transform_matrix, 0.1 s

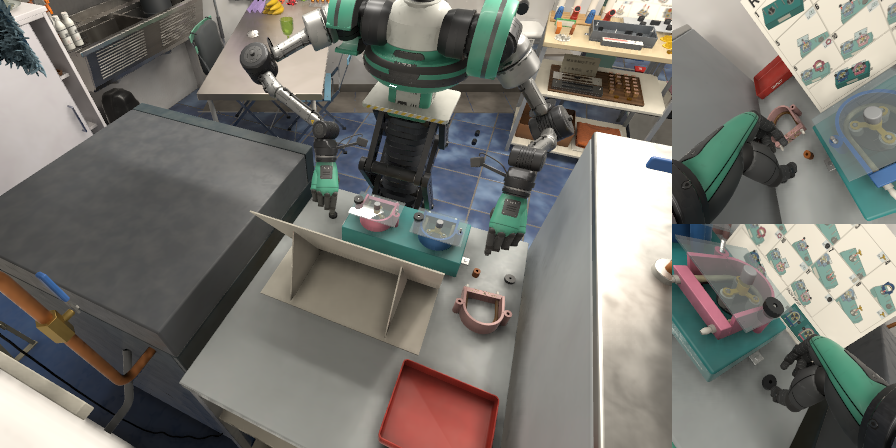R 413 -90 50, -1 0 -100, 92 39 -1, 17, tips 15 24 124, 16 70 125, 6 44 74, -10 40 66, -21 39 60. L 435 352 111, 1 -1 -100, -100 -3 -1, 17, tips 15 -25 124, 15 -69 126, 6 -43 74, -9 -40 66, -22 -39 59. Base. Camera 1126 275 834, -61 -30 -73, -42 91 -2
right matrix: -0.392 0.920 -0.008 0.413 0.920 0.392 -0.003 -0.090 0.000 -0.008 -1.000 0.050; gripper: 0.017; thumb: 0.015 0.024 0.124; index: 0.016 0.070 0.125; middle: 0.006 0.044 0.074; ring: -0.010 0.040 0.066; little: -0.021 0.039 0.060
left matrix: 0.032 -0.999 0.009 0.435 -0.999 -0.032 -0.006 0.352 0.006 -0.009 -1.000 0.111; gripper: 0.017; thumb: 0.015 -0.025 0.124; index: 0.015 -0.069 0.126; middle: 0.006 -0.043 0.074; ring: -0.009 -0.040 0.066; little: -0.022 -0.039 0.059
base: 0.000 0.000 0.000

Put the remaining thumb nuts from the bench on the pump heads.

right matrix: -0.393 0.920 -0.007 0.413 0.920 0.393 -0.004 -0.089 -0.001 -0.008 -1.000 0.050; thumb: 0.015 0.025 0.124; index: 0.015 0.070 0.125
left matrix: 0.167 -0.986 0.014 0.434 -0.986 -0.167 0.004 0.395 -0.001 -0.015 -1.000 0.081; gripper: 0.016; index: 0.015 -0.068 0.126; ring: -0.010 -0.040 0.065; little: -0.022 -0.040 0.059
